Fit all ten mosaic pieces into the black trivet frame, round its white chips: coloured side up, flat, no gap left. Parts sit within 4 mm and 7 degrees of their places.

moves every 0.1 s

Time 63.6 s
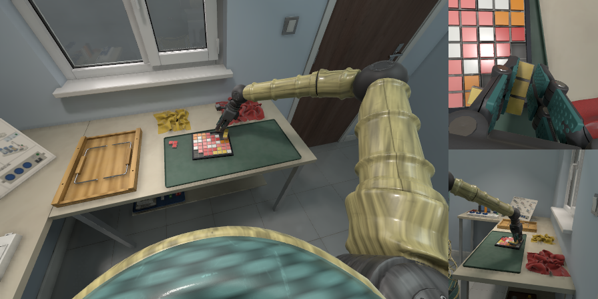C549 R494658431458591505511500599023e607561361

R478503496500475501500
R487502498500486501500
R494502499500494500500
R499503499
R500505499
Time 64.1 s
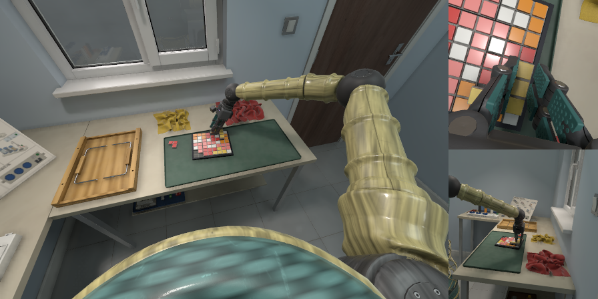C549 R488660430458590494486500599023e601566364

hold
hold
hold
hold
hold
R499501501
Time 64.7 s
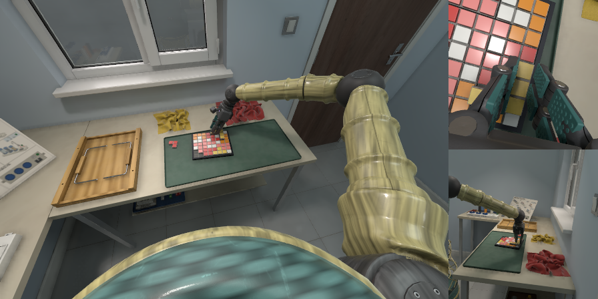C549 R488661430458590494486500599023e601567364

R498502501
R498503500
R499504500
R500503500
R500502500
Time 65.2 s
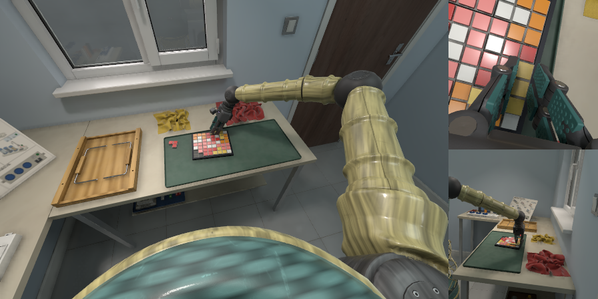C549 R487663430458590494486500599023e600568364

hold
hold
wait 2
R499500500500500501510
R499500500500500501507
R500500500500500500500
